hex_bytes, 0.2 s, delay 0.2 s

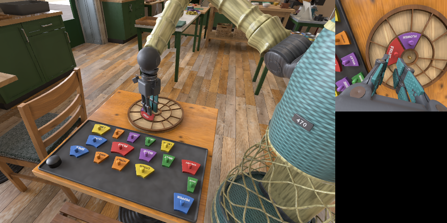R -65 474 641, -1 100 0, 73 1 68, 22. Base. Camera 1299, 2 61 80, 100 -3 0

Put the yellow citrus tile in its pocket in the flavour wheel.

62263C7F3800800800BB3800800800
